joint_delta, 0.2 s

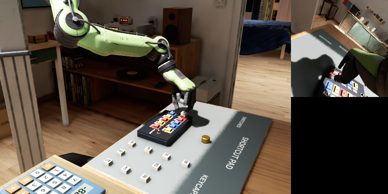R joints -9 36 87 -64 70, 390 -482 71, -3 -2 -100, 49 -87 0, 14, tips 15 26 125, 15 67 125, 7 44 73, -10 40 66. Torso joints 797. Base. Camera -91 -1170 445, 41 83 -37, 90 -44 0

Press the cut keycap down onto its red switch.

R487497523487507499t500500500i500500500m499499501r500500500 B500500500
